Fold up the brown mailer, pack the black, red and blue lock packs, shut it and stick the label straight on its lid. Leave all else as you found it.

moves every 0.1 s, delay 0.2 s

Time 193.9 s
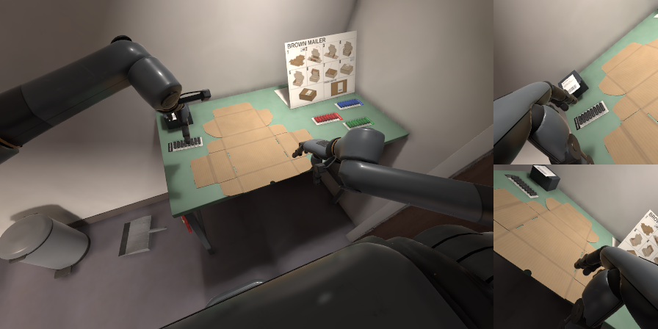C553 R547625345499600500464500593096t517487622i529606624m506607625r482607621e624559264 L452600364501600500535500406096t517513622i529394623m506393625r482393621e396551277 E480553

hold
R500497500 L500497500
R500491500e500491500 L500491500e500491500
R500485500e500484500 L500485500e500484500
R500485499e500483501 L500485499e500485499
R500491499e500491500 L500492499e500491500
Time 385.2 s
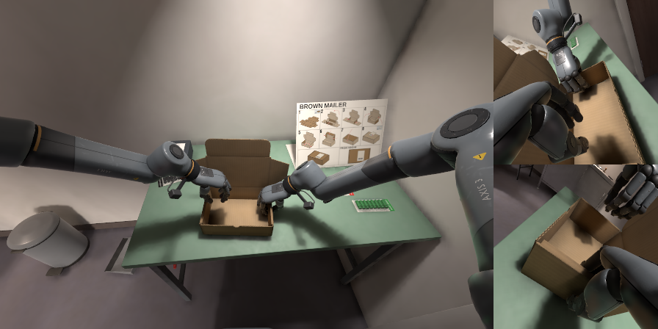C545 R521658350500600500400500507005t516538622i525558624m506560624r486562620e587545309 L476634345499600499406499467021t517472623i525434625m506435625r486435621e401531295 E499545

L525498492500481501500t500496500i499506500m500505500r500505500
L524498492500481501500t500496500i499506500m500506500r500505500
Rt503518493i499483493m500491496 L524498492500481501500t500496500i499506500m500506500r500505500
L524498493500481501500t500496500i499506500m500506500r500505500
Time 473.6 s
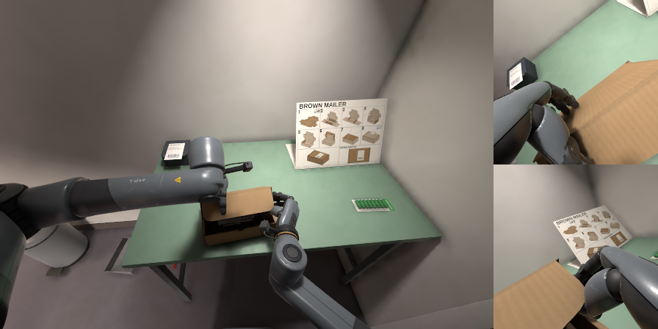C545 R519631345453547575577479561000t517539623i524559627m506552625r487547620e585622233 L480624339506596471520470407089t516510622i528404625m506403624r483403621e398573293 E499545

Rt500498500i500502500m500503500r500503500 Lt502484502
Rt500498500i500502500m500503500r500503500 Lt502485502
Rt501495500i501506499m500507500r499507500 Lt502486502
Rt501487500i501510499m500511500r499512500 Lt503487501
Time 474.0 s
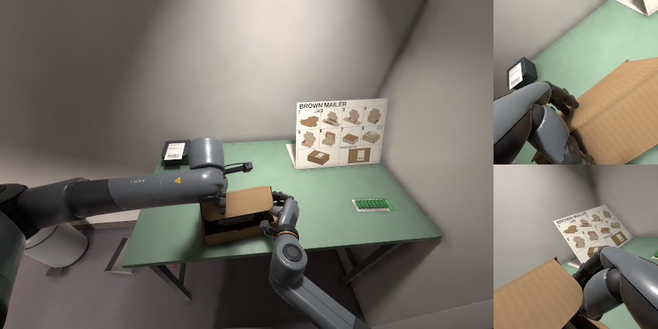C545 R519632345453548574576479561005t517536623i525561627m506555625r487550620e586622232 L480624339506596471520471406084t516504623i528403625m506403624r483403621e398573293 E499545

Rt501479500i501514499m500511499r499516501
Rt502475499i501512499m500512499r498517501
Rt502479498i501506499m500512500 Lt503494501i500501500
Rt502486498r499510500 Lt503496501m500501501
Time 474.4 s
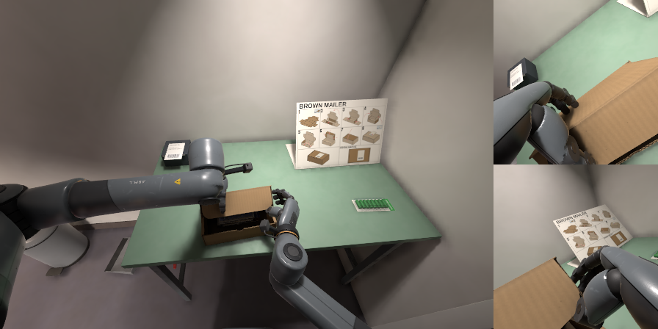C545 R519631345453548574576480561032t516521623i526573626m506566624r486564621e586622233 L480624339506596472520472406079t516498624i528403625m506403624r483403621e398573293 E499545

Lt503497501
R500501499t501499500r500503500 L500503500t503499501
R501501498t500503501 Lt502500500i500501500
R501504494501499500500t500506501 Lt502501500
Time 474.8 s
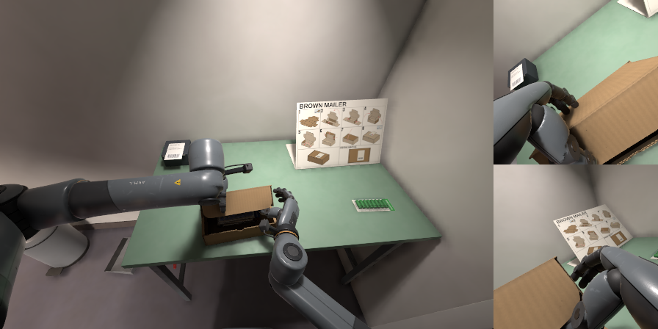C545 R519631345453548574576480561056t518503621i526576625m506576625r485576621e586622232 L480624339506596473520472406078t517497624i528403625m506403625r483403621e398573293 E499545

R501507489502497500500t499508502 Lt501501500i500501500
R502509485501492498500t499508501 Lt501501500
R504510484500488497500t499508501e529483493 Lt500501500
R511509485498485496500e537475495 Lt500501500
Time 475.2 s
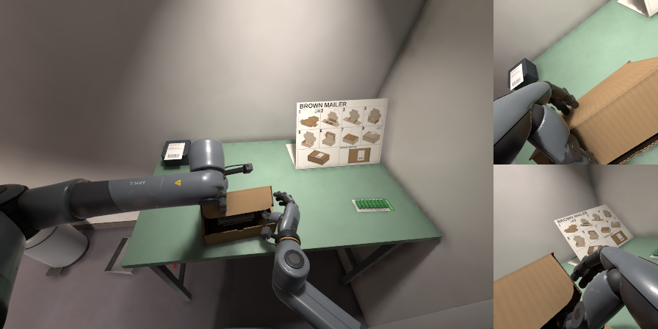C545 R520633341451547573574479564050t517510623i526576625m506577625r485577621e588621230 L480625339506596473520472406080t518500624i528404625m506403625r483403621e398573293 E499545

R520507488496483495500e543467496
R530503494495481495500e548458501 Lt499500500
R537498500494482495500e543455500
R537492503496488497500e524468488 Li500500501
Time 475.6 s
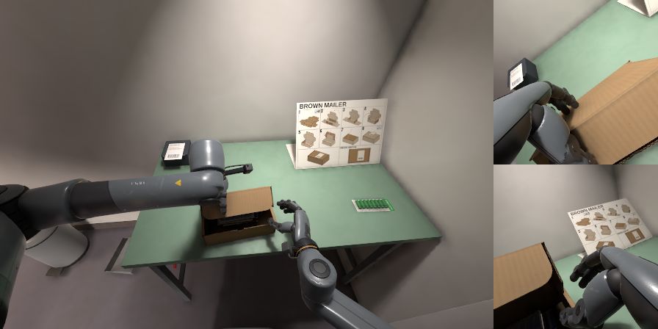C545 R525637335439554558555477580043t517517624i526576625m506577625r485576621e603611228 L480625339506596473520472406083t518503624i528404624m506403625r483403621e398573293 E499545

R535489502e507483478 Lt499500500
R534489501e502489476
R532490501e499492478 Li500499500r500502500
R520494501e498496486 Lt500495501i500502500m500501500r500505500
